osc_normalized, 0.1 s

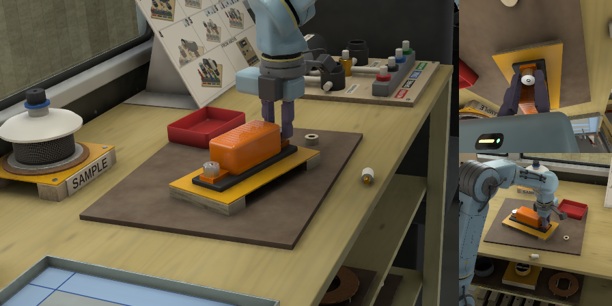R 501 -191 927, 1 0 -100, -97 23 -1, 23. Camera 96 807 1331, 42 -83 -38, -90 -43 -6

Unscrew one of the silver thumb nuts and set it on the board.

[0.001, -0.008, 0.000, -0.001, 0.003, 0.187, 0.51]
